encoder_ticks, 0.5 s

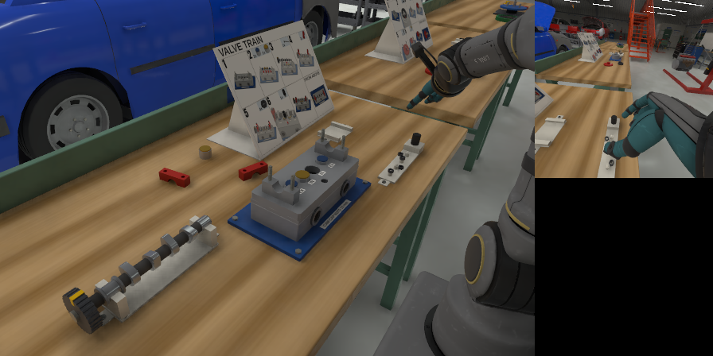R joints 68 -1 12 116 147 -19 -87, 325 -409 1043, 58 -18 -80, -32 -95 -2, 32, tips 12 8 104, 12 70 105, 5 36 62. Torso joints 505. Base. Camera 114 477 1388, 48 -68 -56, -80 -59 3
2820,2039,2180,3366,3720,1834,1058,32,12,8,104,12,70,105,5,36,62,505,0,0,2048

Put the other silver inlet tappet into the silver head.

2734,1980,2309,3429,3598,1798,1266,33,13,8,104,12,70,105,5,37,62,505,0,0,2048
